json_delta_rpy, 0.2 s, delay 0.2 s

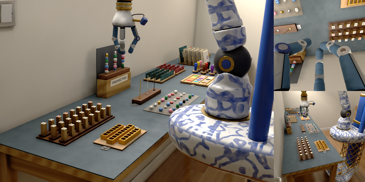R 485 -72 259, -1 0 -100, 60 80 -1, 17, tips 0 -28 147, 9 5 147, -9 5 147. Base. Camera -155 1070 482, 43 -86 -28, -89 -46 4

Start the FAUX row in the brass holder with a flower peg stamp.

{"arm": {"position": {"x": 30.6, "y": 16.6, "z": -34.1}, "rotation": {"roll": -0.2, "pitch": 0.1, "yaw": -12.7}}}
